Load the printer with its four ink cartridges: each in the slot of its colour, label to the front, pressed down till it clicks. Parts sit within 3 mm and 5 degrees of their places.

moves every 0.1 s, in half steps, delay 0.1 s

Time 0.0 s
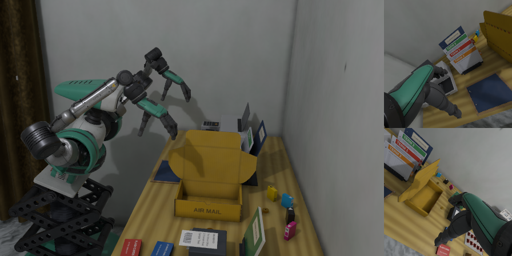C519 R475607536500600500600500496096t515488623i521606624m504606625r487607622l472604602e386606509 L485605647500600500400500505096t515512623i521394624m504394625r487393622l472396602e436600718

hold
R496490501 L496490499e512504495
R494472500501500498500e489472501 L494472500501500498500e528506490
R492454500e482448503 L492454500e534498483
R492444500e481434507 L492446500e530490478
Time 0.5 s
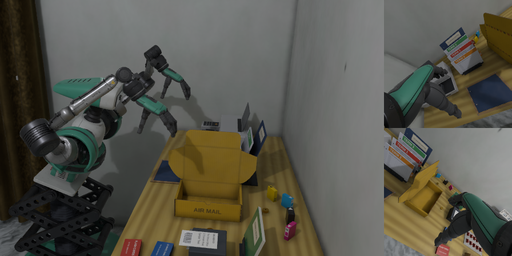C519 R475603536501600500600499496096t515488623i521606624m504606625r487607622l472604602e385604510 L485601647501600500400501505096t515512623i521394624m504394625r487393622l472396602e439601717

R496446501e487434509 L496448501e527488473
R504456501e490440505 L504458501e519486477
R508466500e491444503 L508466500e506478487
R507478498e490450499 L508480500e497476497
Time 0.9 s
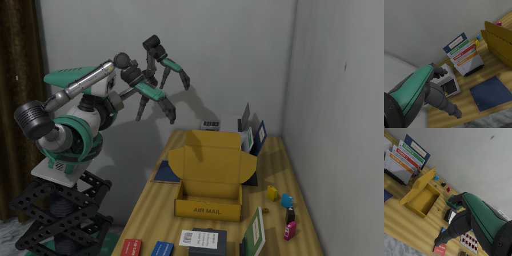C519 R474592536501600500600499496096t515488623i521606624m504606625r487607622l472604602e382590511 L484590647501600500400501505096t515512623i521394624m504394625r487393622l472396602e444598712

R504492499499500502500e496472499 L506494500499500502500
R504502501 L504504499
hold
hold
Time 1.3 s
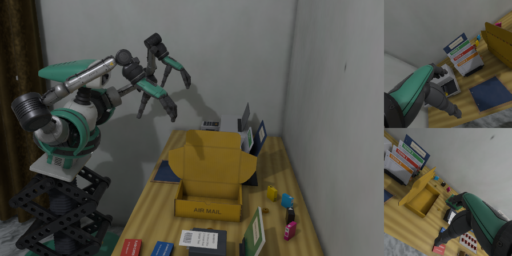C519 R475591536499600500600501496096t515488623i521606624m504606625r487607622l472604602e381583511 L485590647500600500400500505096t515512623i521394624m504394625r487393622l472396602e444596712

R498496499
L495498503
L500520508501504498500e488504526
L504546522502508494500e473510555
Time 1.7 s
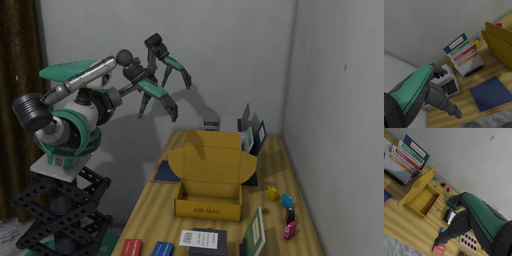C519 R475591536500600500600500496096t515488623i521606624m504606625r487607622l472604602e381583511 L485590647500600500400500505096t515512623i521394624m504394625r487393622l472396602e444596712

L495558553500514492500e447520593
L479554584498520491500e427536614
L463536604497524489500e414550612
L451520609495526488500e405560601
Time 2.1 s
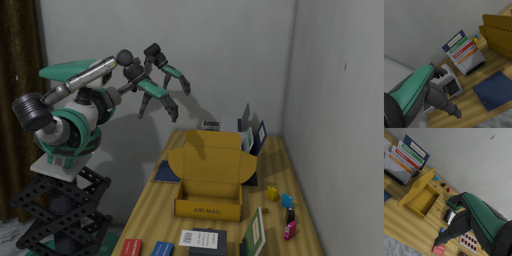C519 R476591536500600500600500496096t515488623i521606624m504606625r487607622l472604602e381583511 L483601660506600500402506517096t515512623i521394624m504394625r487393622l472396602e434600729

L443502606495526488500e395556588
L436490604495526488500e389550571
L427478599498526487500
L421470591495526488500
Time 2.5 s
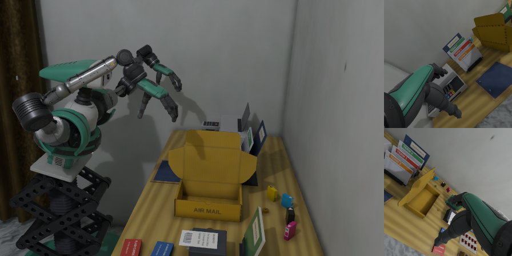C519 R475591536500600500600500496096t515488623i521606624m504606625r487607622l472604602e381583511 L472602682515599494408516535096t515512623i521394624m504394625r487393622l472396602e413612748

L412460578495526488500
L406454562495524490500
L403452538494522492500
L406454514493520494500
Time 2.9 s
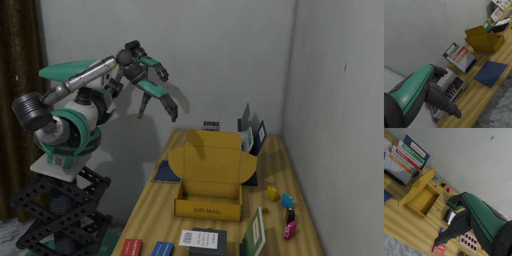C519 R475591536500600500600500496096t515488623i521606624m504606625r487607622l472604602e381583511 L454594697522597488417526550096t515512623i521394624m504394625r487393622l472396602e390618755

L427466493495516494500
L449480483499510498500
L475492486
hold
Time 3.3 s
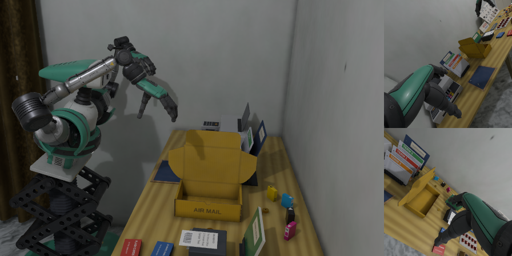C519 R475591536500600500600500496096t515488623i521606624m504606625r487607622l472604602e381583511 L440588695525595483424530557096t515512623i521394624m504394625r487393622l472396602e384620755

hold
L500498500
L498498499
Ri499500500m500493500r500499500
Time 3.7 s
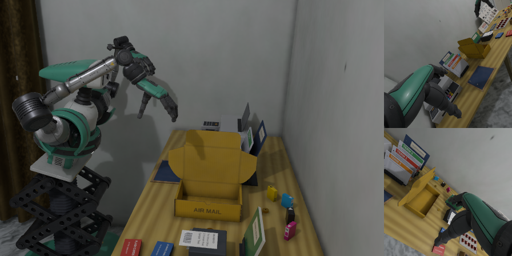C519 R475591536500600500600500496096t515488623i521606624m504606625r487607622l472604602e381583511 L440588695524596483424529557096t515512623i521394624m504394625r487393622l472396602e385620755

Ri497500500m500467494r500480501l501492504
Ri495500500m501445473r501448487l503463506
Ri495500500m502450457r502438457l507439486
Rm502473461r502459447l506448460
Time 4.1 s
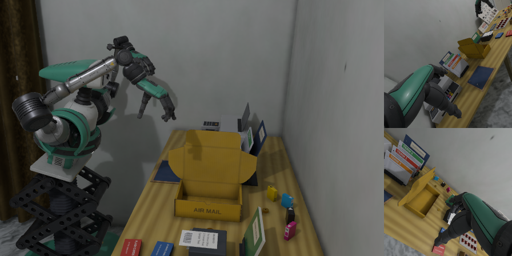C519 R475591536500600500600500496079t515488623i517605624m505559609r488566616l474578609e381583511 L439588695524596483423529557096t515512623i521394624m504394625r487393622l472396602e385620755

Rl504474456
Rm501497492r501499488
Rm500500495r501500498
Rr500500498l501500498
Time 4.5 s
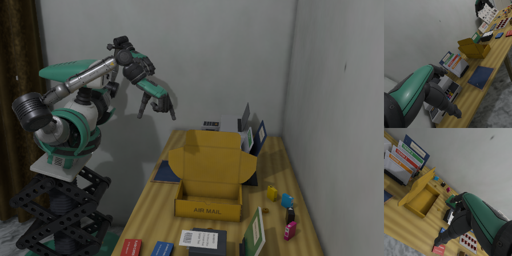C519 R475591536500600500600500496072t515488623i515605624m506543578r490540570l479538564e381583511 L439588695524596483423529557096t515512623i521394624m504394625r487393622l472396602e385620755

Rr500501497l501500498
Rr500500498l500501497
Rr500500498l500501497
R499498498l500500499
R498498491501502498500l500500499
R497498476501506496500
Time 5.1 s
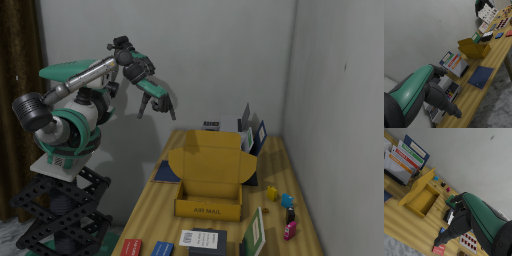C519 R475591536500600500600500496072t515488623i515605624m506544575r490540566l479539560e381583511 L439588695524596483423529557096t515512623i521394624m504394625r487393622l472396602e385620755

R494498458501508496500
R490498441501512496500e482516490
R489498426502514494500e476518491
R485502410502518492500e473528486
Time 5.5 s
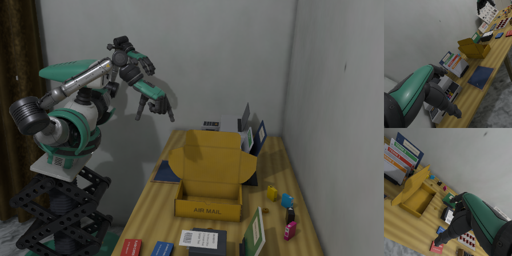C519 R474591528502600500600498491072t515488623i515605624m506544575r490540566l479539559e379586509 L439588695524596483423529557096t515512623i521394624m504394625r487393622l472396602e385620755

R480508400504520493500e474536482
R478518391504520493500e475542480
R477528387504520495500e479548479
R479540389505520497500e483552478
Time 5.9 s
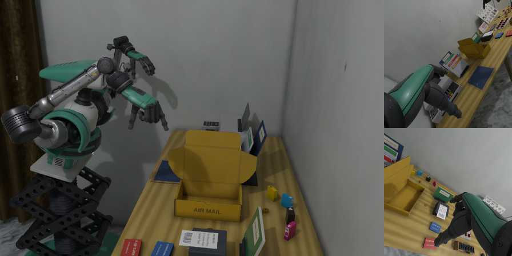C519 R471592507508600503597493477072t515488623i515605624m506544575r490540566l479539559e373593506 L439588695524596483423529557096t515512623i521394624m504394625r487393622l472396602e385620755

R481552394506520500500e489556480
R487562402506518500500e499558481
R497572413503514503500e509562484
R507576427503510505500e517558486
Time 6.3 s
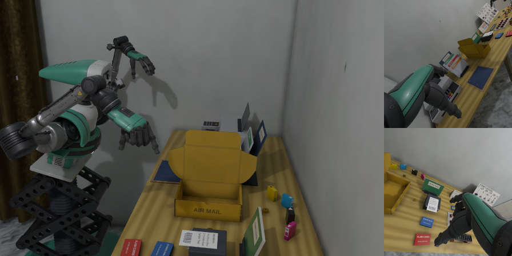C519 R467603485511599507593492463072t515488623i515605624m506544575r490540566l479539559e371606501 L439588695524596483423529557096t515512623i521394624m504394625r487393622l472396602e385620755

R517576442502508507500e526554489
R527572458500504508500e534548491
R535568473495502509500e544540492
R544556486493498508500e547534497
